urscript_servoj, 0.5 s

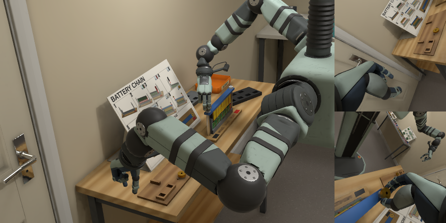R joints 127 20 3 90 -27 -52 -105, 476 -192 939, 3 0 -100, -36 93 -1, 19, tips 10 23 104, 20 55 105, 5 53 105, -8 34 50. L joints 150 98 50 112 74 -3 -93, 413 419 993, -1 0 -100, -94 35 1, 16, tips 13 -19 105, 13 -60 105, 5 -36 62, -9 -34 55. Torso joints 745. Base. Camera -142 1116 1623, 47 -77 -43, -87 -49 -7
servoj([2.2120, 0.3501, 0.0469, 1.5720, -0.4785, -0.9120, -1.8287]) # right
rq_move(195) # right
set_thumb([0.010, 0.023, 0.104]) # right
set_index([0.020, 0.055, 0.105]) # right
set_middle([0.005, 0.053, 0.105]) # right
set_ring([-0.008, 0.034, 0.050]) # right
servoj([2.6162, 1.7162, 0.8737, 1.9622, 1.2928, -0.0458, -1.6160]) # left
rq_move(204) # left
set_thumb([0.013, -0.019, 0.105]) # left
set_index([0.013, -0.060, 0.105]) # left
set_middle([0.005, -0.036, 0.062]) # left
set_ring([-0.009, -0.034, 0.055]) # left
set_torso([0.745])
set_base([0.000, 0.000, 0.0000])

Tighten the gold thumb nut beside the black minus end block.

servoj([2.4366, 0.4769, 0.0502, 2.0811, -0.1855, 0.0001, -1.1135]) # right
rq_move(242) # right
set_thumb([0.017, 0.038, 0.100]) # right
set_index([0.019, 0.048, 0.104]) # right
set_middle([0.005, 0.049, 0.103]) # right
set_ring([-0.008, 0.035, 0.048]) # right
servoj([2.6152, 1.7161, 0.8727, 1.9589, 1.2916, -0.0464, -1.6190]) # left
rq_move(202) # left
set_index([0.013, -0.059, 0.105]) # left
set_middle([0.005, -0.036, 0.063]) # left
set_ring([-0.009, -0.034, 0.054]) # left
set_base([0.000, 0.000, -0.0002])
